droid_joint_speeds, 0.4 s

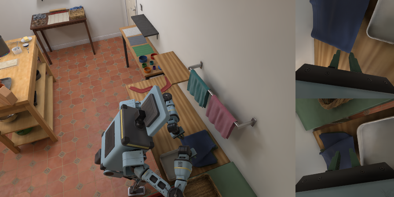R joints 118 52 -77 123 -111 86 -32, 525 -201 897, 44 8 -89, -87 -19 -45, 28. L joints 128 13 -89 111 70 -99 19, 483 9 893, 44 10 -89, -87 -19 -45, 28. Torso joints 314. Base. Camera 144 -843 2349, 5 68 -73, 99 -13 -4

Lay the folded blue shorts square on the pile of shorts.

[0.01, -0.01, 0.02, -0.05, 0.08, 0.02, -0.05, 0.75, 0.00, 0.00, 0.03, -0.04, 0.07, -0.01, -0.04, 0.75, 0.000, 0.000, 0.000, 0.000]
